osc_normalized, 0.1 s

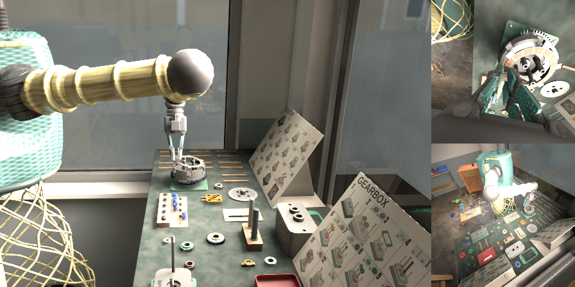R 538 -259 121, -12 -27 -95, 88 -47 2, 11. Base. Camera -70 -1436 640, 52 79 -33, 84 -54 3

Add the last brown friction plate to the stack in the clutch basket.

[0.000, 0.003, -0.034, 0.000, 0.000, 0.000, 0.88, 0.000, 0.000, 0.000]
